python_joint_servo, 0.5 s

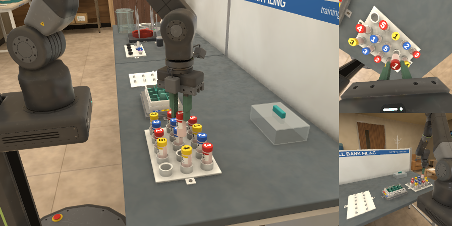R joints 21 38 102 0 40 -67, 428 -214 145, 1 0 -100, 71 -70 0, 26. Torso joints 525. Base. Camera 288 -889 502, 14 88 -46, 98 -18 -3
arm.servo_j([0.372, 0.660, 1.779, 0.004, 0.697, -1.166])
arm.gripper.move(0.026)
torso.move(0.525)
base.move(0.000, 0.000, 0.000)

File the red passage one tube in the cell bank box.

arm.servo_j([0.082, 0.520, 1.861, 0.003, 0.758, -0.875])
arm.gripper.move(0.021)
